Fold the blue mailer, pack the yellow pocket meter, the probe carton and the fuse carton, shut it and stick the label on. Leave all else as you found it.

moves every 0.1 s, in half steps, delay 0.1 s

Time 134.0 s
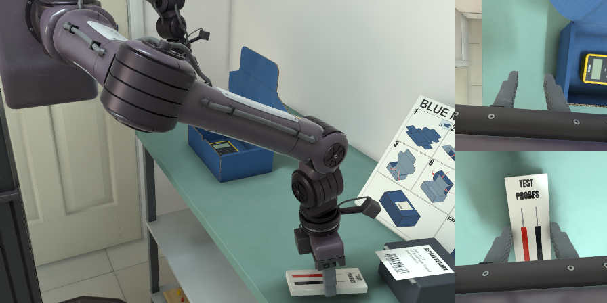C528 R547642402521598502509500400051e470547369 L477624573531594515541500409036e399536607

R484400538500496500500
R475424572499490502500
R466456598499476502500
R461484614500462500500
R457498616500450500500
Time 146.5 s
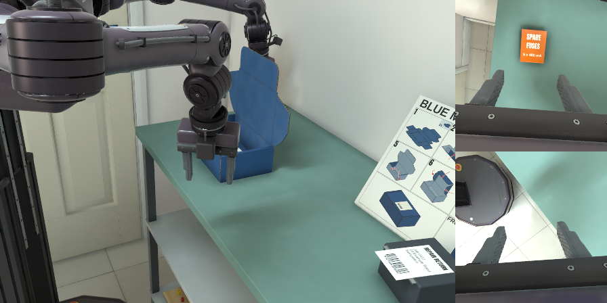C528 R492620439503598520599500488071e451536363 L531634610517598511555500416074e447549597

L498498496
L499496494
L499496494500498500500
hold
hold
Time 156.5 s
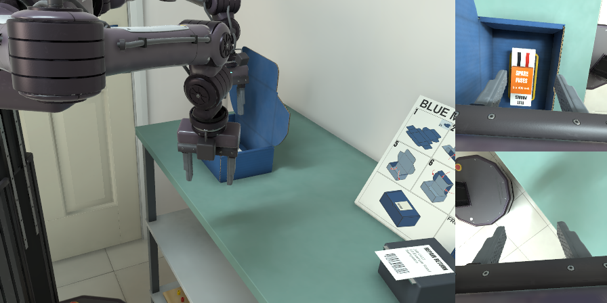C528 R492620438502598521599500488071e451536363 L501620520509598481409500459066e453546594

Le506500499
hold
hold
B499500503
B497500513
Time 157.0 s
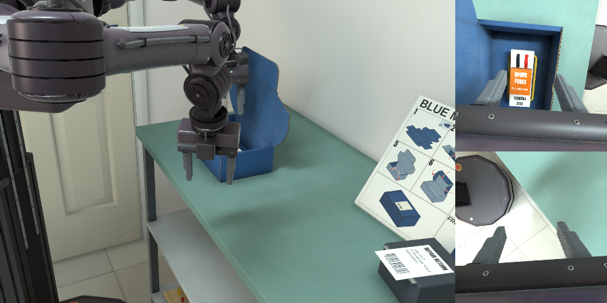C528 R492620439502598521599500488071e451536363 L501620521508598481409500458066e453546594

B494499528
B490499542
B487499553
B485498561
B484498567
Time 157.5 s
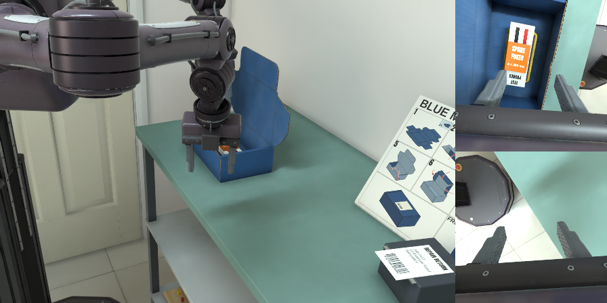C528 R491620457499598521600500505071e464536375 L486620539512598483417500443066e426546603

B484498570
B484498570
B484498567
B486498560
B488498551
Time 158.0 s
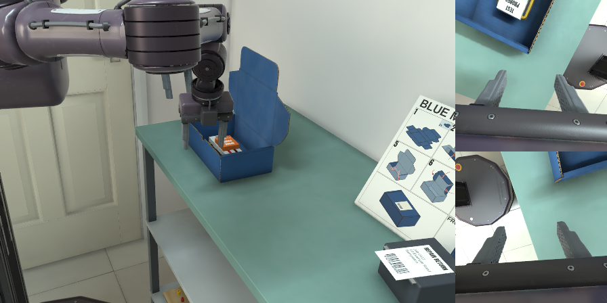C528 R484620483494598519595500531071e479536397 L457620561516598486435500424066e384546607

B490499539
B494500526
B498500512
hold
hold
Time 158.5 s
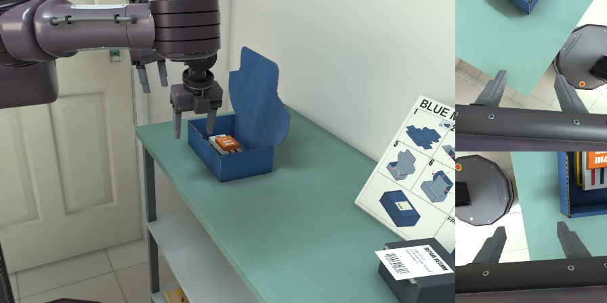C528 R480620491492598519592500539071e482536405 L447620566517598488442500419066e370546606

hold
hold
hold
hold
hold
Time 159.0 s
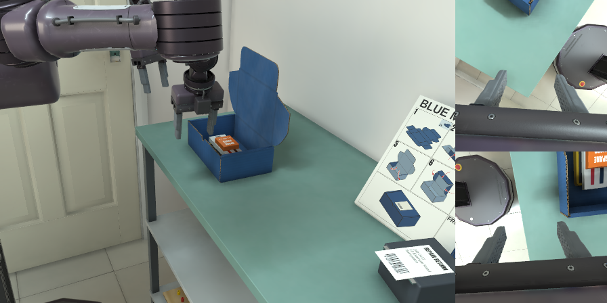C528 R480619491492598519592500539071e482536405 L447620566517598488442500419066e370546606

hold
hold
R529486503500500500465e502500504 L529484500500504500469e534484497
R561470506498500499500e504484519 L560470505502510501500e564464491
R581464509497500498500e506472533 L579464508503520502500e583448482
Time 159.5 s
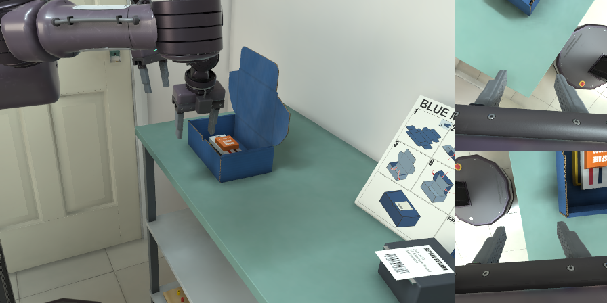C528 R487616492492598519592500539071e482535406 L454616567516598487439500421066e376542605

R585464510495498497500e505458542 L585464507505530503500e590436472
R585464510494498498500e501448552 L584464509507536505500e590428460
R584460509493500495500e499448558 L581460509508538503500e588422446
R584460509493500495500e499462562 L580458511508536503500e588434439
R583462511495498497500e497468571 L580460511506534502500e590458433
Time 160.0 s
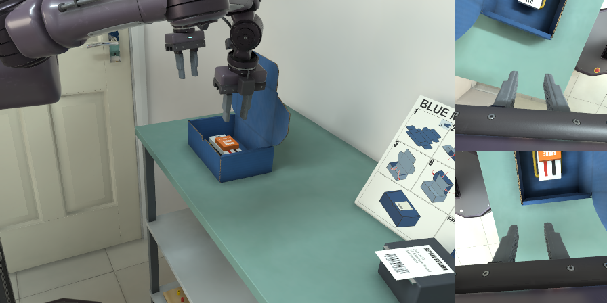C528 R511606495494599513592500540036e483523420 L478606570508599489416500445035e400523594

R585470514495500497500e495472581 L582470515505528503500
R586476523e496488594 L585480522503520502500
R582496529 L581498527503512499500
R571520531499500497500 L570518529
R540536523 L545536516
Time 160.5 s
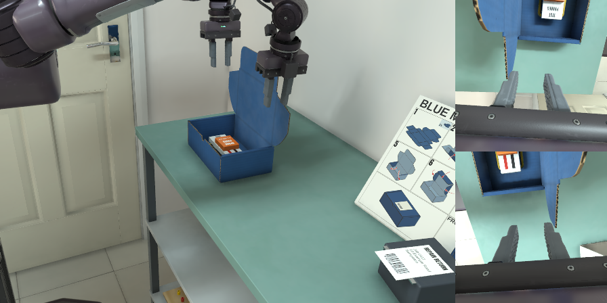C528 R535604502495599510592500540036e481522443 L501604577504599490408500461035e423523574

R511546512 L517546504
R496540502 L499538497
R493526500 L493524495
L493514495
R495504497
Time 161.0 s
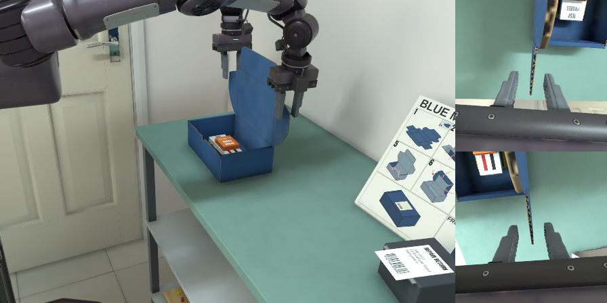C528 R536612504496599510592499540036e482528447 L504612577504599491408500460035e426529572

R497502498 L496500499
hold
hold
hold
L492498497
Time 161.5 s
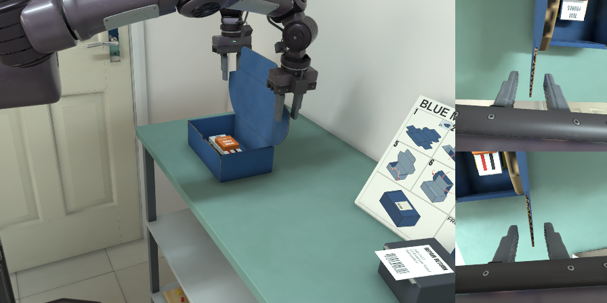C528 R536613504496599510592499540036e482528446 L504613577505599491408500460035e426529572

R494498498 L491498499
L491500499
R495500497
R495500497
hold
R495498497500500500465 L494498498500500500465
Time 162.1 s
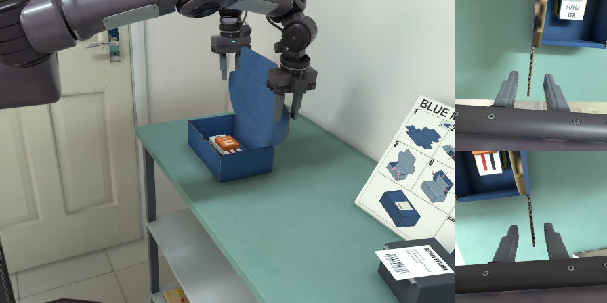C528 R536613504496599510592499540036e483528446 L503613577504599491408500460035e425529573

L494498498500498500500
R494498498500506500500 L492498497500490500500
R482500498500528500500 L485500490500468500500
R472500495500550500500 L477500484500446500500
R468498493500558500500 L473498479500438500500
R470498494500560500500 L474500477498438499500
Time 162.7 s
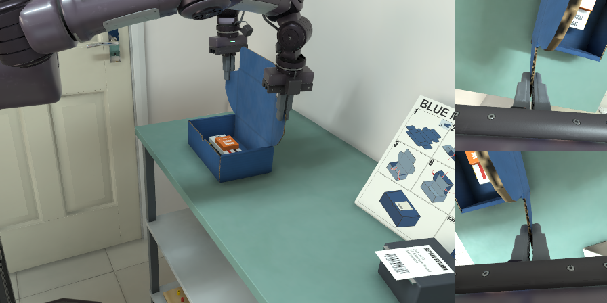C528 R532613503500599511600499509003e484528439 L499613574508599493428501431002e420530580

R470500498503562499500 L478500475499438497500e481504521
R469500503504562498500 L481500475501438496500e484492513
R468500505504562498500e502502487 L483502471499436494500e488498511
R467502506505562496500e500496493 L484502470499436494500
R469502510506562495500e502506494 L486502471498438492500
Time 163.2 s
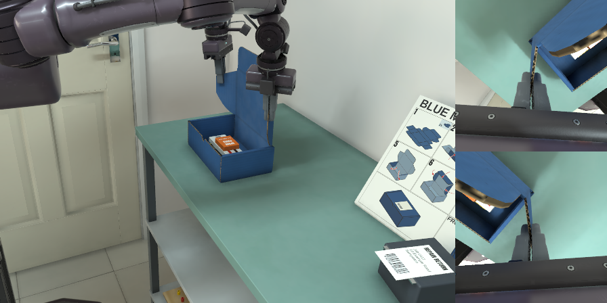C528 R525613504508599511590497457002e485529430 L495613568514599499474503403002e414530586

R469504513508562496500e503512499 L487504469498440489500e499500502
R469506513509562494500 L490506469498440489500e502496497
R469506513511560491500 L491506467499440484500
R468512512517556485500 L488512468499444477500
R467518506520548478500 L484518470502452470500
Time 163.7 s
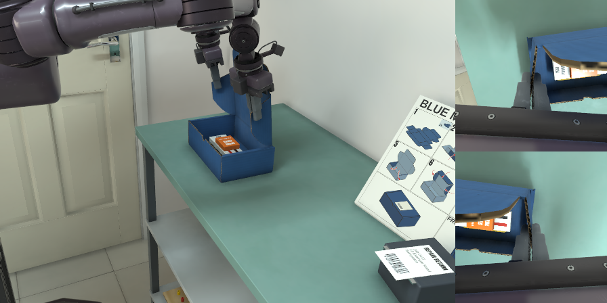C528 R516616508526596513546499411002e486533428 L493615559526596511537501407002e412531588

R467526499522528469500 L477526477509470462500
R470530491519510465500 L472530484514488461500
R475530487517502465500 L472530488515500464500
R481530489513498467500 L478530492514504469500
R484530491512496469500e501544481 L483530493515504471500e488546511
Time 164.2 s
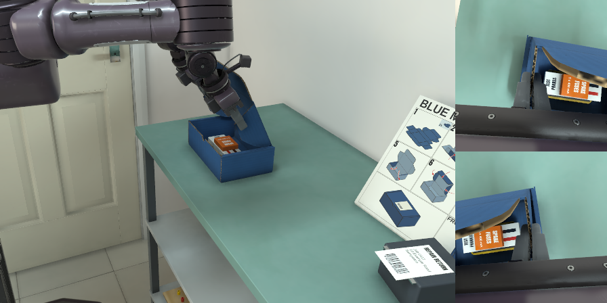C528 R509623507557579525536503407002e486540421 L487623555556579526547496412002e408538592

R487526491511496474500e499550477 L485526494513502475500e488548514
R490514493505498486500e499530487 L489514495507502486500e493528507
hold
hold
hold
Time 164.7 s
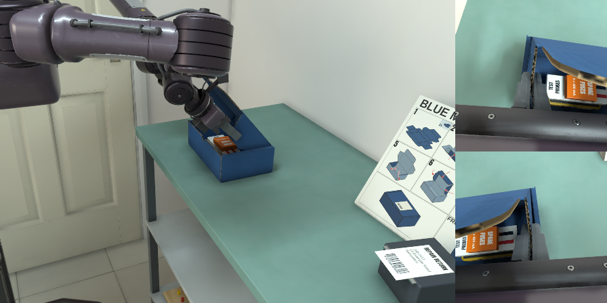C528 R507627505566569530538503408002e486547418 L485627554565569531545497411002e406545594

hold
L497500501500500500526
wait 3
L498498499
hold
hold
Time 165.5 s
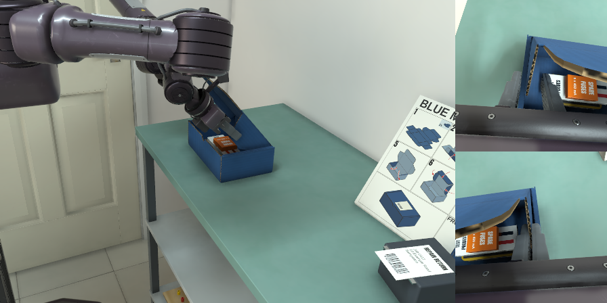C528 R507627505566569530538503408002e486547418 L485627554565569531545497411028e406545594

L486484493e492510504
L467464485e484522509
L462462484501506496500e470518518
L475470490505518489500
L483478493507524486500
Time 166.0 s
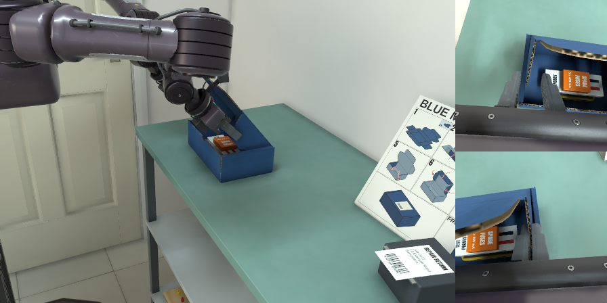C528 R507627505566570530538503408002e486547418 L478620551570566527539497408028e399547598

R498500499500502500500 L485480494507526483500e417482533
L486482495507526483500
L489484498506524485500
L493486500506524485500e448490513
L494488501506524485500e449508511
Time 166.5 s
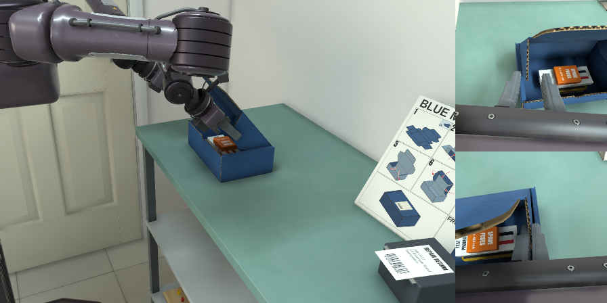C528 R507627505566569529538503408002e486547418 L475616550583554513516499401028e380542605

L493488503507528483500e443522509
L489486505510540475500e423534510
L487484508514550466500e407542504
L487484513514554461500e413534496
L486488510516556462500e437526493
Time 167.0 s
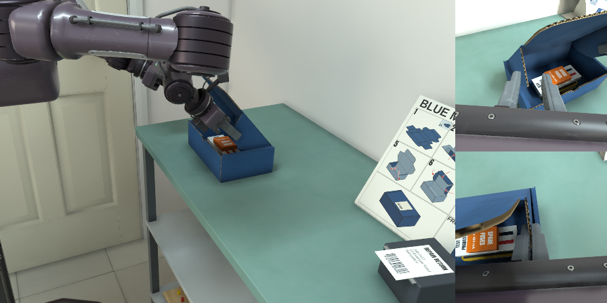C528 R507627505566569529538503407002e486547418 L473613552593535487483508402028e358550606

L486486510516558462500e460514494
L487486508515558464500e484510499
L492482509514556466500
L495478507514556466500
L501476503515556464500
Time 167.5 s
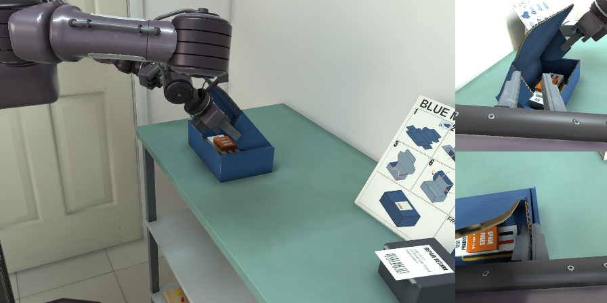C528 R507627505566570529538503407002e486547418 L470609556581509442442534426028e356553606

L504474501517556465500
L512470501517556465500
L518468498513550470500
L527470485508532481500
L532476471503514492500
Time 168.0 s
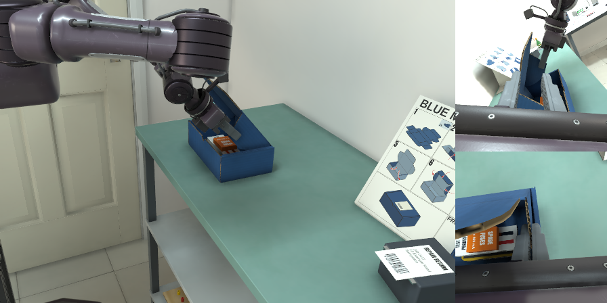C528 R507627506566569529538503408002e486547418 L475601556543500410430564467028e375555605

L525486464
L516494462
L513498463
L514500466
L506500480
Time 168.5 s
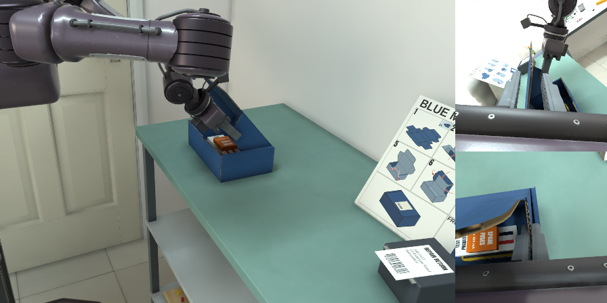C528 R507627506566569529538503408002e486547418 L480599548541500409430564468028e380556604

L500498493
hold
hold
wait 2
L501500496
L502500497e514500497
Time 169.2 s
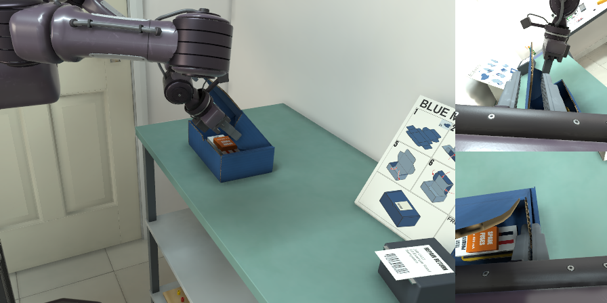C528 R507627506566569529538503408002e486547418 L481599546541500409430564468028e381556604

hold
hold
hold
R498500499500500500522 L498498496500500500472
hold
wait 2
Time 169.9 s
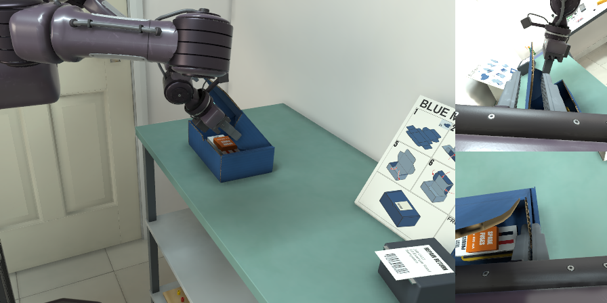C528 R507627506566569529538503408002e486547418 L481599546541500409430564468028e382555604

hold
hold
hold
hold
R487486491
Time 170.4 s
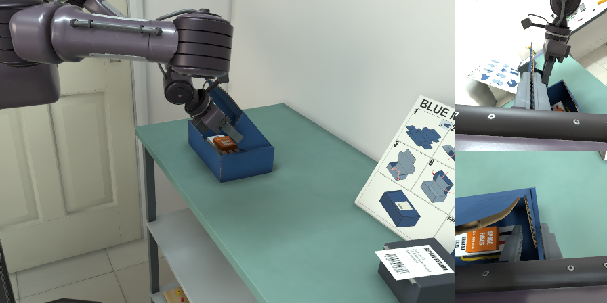C528 R507627505566570529538503408024e486547418 L481599546541500409430564468002e382555604

R468466483e497514486
R460454473500496500500
R464456463497490501500
R478468461494478501500
R494486462491464503500
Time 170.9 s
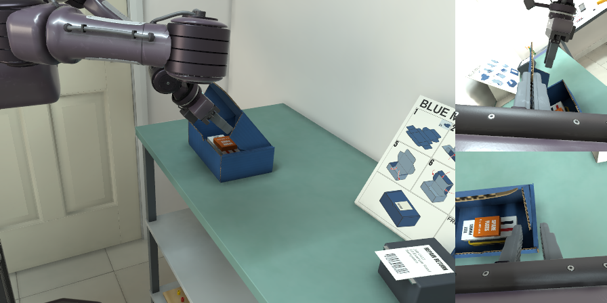C528 R499617498562571534546501411024e484546407 L481599546541500409430564468002e382555604

R506496463489456505500 L497500498501500498500
R512502465488448504500 L491508496510500478500
R513504470488440504500 L484518491521498456500
R516512480487438505500 L481524492524498444500
R520520489487438505500e489492485 L483526493526500440500
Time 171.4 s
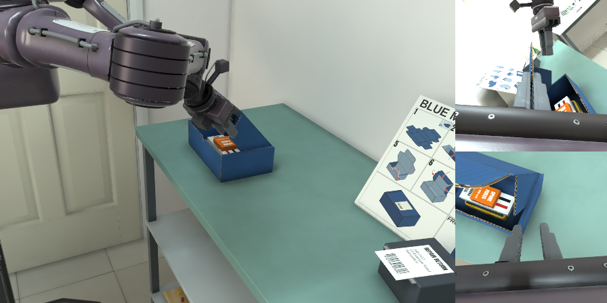C528 R502619490537578550584495446024e470545382 L478603545542500409451584478002e382555604

R522526496485438504500 L487528494526500440500
R522528500485438504500 L487530494526500440500e511514495
R518530502485438504500 L487534494526500440500e505522496
R518530502485438504500 L489534495526500440500e508522496
R514532512485440504500 L491534496526500440500
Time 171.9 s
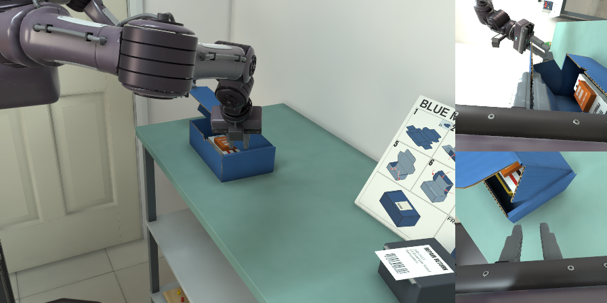C528 R509627490503587550600495504024e476543390 L475612543541500409504600502002e384558603

R507532522487442505500 L492536497526500440500
R497532532488452504500 L496536499526500440500e515530489
R492528540492466502500 L498536499525500442500e516532487
R491516528496482499500 L498536499525500442500e526530484
L500536500526498440500
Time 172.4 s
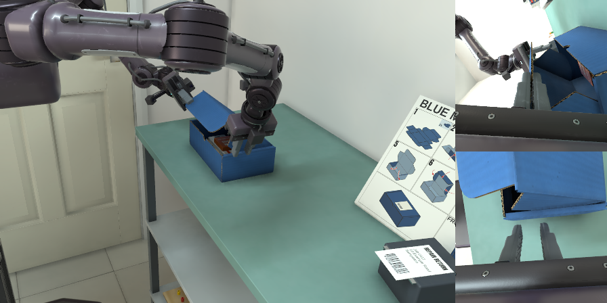C528 R509635498482591539591500542024e484542411 L475623543541500409556579525002e389564600

L504532501526500440500
L506528502525500447500
L503502499506500487500
L501470498485500533500
L498452499477500552500
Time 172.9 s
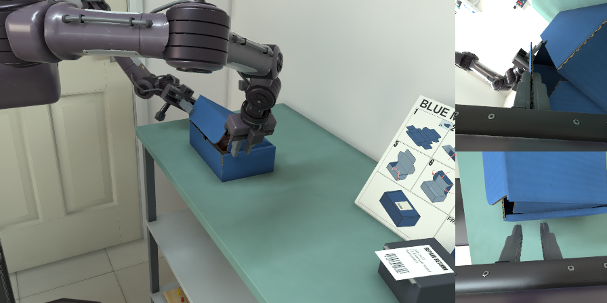C528 R509635498483591539591500542024e484542410 L477624544542500409566568531002e391567598

L498450499474500555500
L504450501474500555500
L508450503474500555500
L511450505474500555500
L514450505474500555500e492488504
